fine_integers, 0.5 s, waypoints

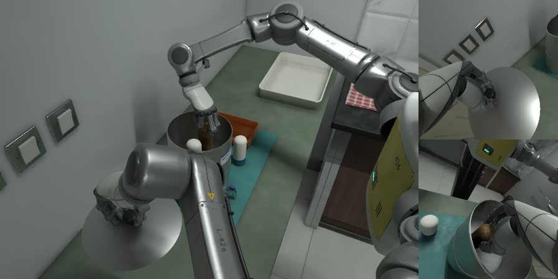R 618 -181 1105, 1 1 -100, -77 64 0, 41, tips 14 23 134, 26 79 135, 7 80 135, -11 44 65. L 637 271 1220, 0 0 -100, -96 30 0, 22, tips 15 -30 134, 25 -69 135, 7 -68 136, -11 -63 131. Base. Camera 371 621 1775, 21 -73 -65, -96 -28 1
61769,-18058,110503,-13295,28346,69,4053,1401,2272,13392,2596,7937,13537,688,7953,13513,-1066,4377,6451,63735,27064,121957,-18643,25278,20,2204,1521,-3026,13425,2504,-6854,13536,663,-6846,13584,-1106,-6305,13125,0,0,0

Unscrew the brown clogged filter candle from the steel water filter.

61763,-17860,110558,-26448,16900,5,2578,1393,3430,13206,2515,7324,13477,699,7351,13428,-1068,4557,6061,63706,27073,122022,-18638,25280,27,813,1422,-4830,12923,2343,-5687,13157,642,-6144,13257,-1110,-6366,13127,-9,20,7
